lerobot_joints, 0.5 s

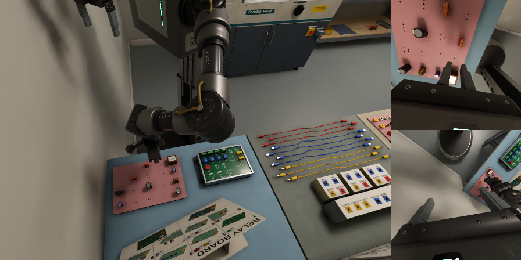R joints 161 -12 -126 107 -15 52 -157, 355 61 513, 0 0 -100, -34 94 0, 110. L joints 74 50 -109 113 -64 -21 -58, 398 334 78, 0 0 -100, -47 -88 0, 22. Torso joints 921. Camera 561 717 813, -43 -42 -80, -74 67 5
{"right_j1.pos": 160.7, "right_j2.pos": -12.0, "right_j3.pos": -125.7, "right_j4.pos": 106.5, "right_j5.pos": -14.5, "right_j6.pos": 51.7, "right_j7.pos": -156.7, "right_grip.pos": 100, "left_j1.pos": 74.3, "left_j2.pos": 50.1, "left_j3.pos": -109.3, "left_j4.pos": 112.8, "left_j5.pos": -64.1, "left_j6.pos": -21.1, "left_j7.pos": -58.4, "left_grip.pos": 20, "t1.pos": 921.0}

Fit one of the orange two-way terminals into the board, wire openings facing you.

{"right_j1.pos": 160.7, "right_j2.pos": -12.0, "right_j3.pos": -125.7, "right_j4.pos": 106.5, "right_j5.pos": -14.5, "right_j6.pos": 51.7, "right_j7.pos": -156.7, "right_grip.pos": 100, "left_j1.pos": 74.5, "left_j2.pos": 43.4, "left_j3.pos": -109.7, "left_j4.pos": 103.8, "left_j5.pos": -62.6, "left_j6.pos": -18.1, "left_j7.pos": -59.9, "left_grip.pos": 20, "t1.pos": 920.8}
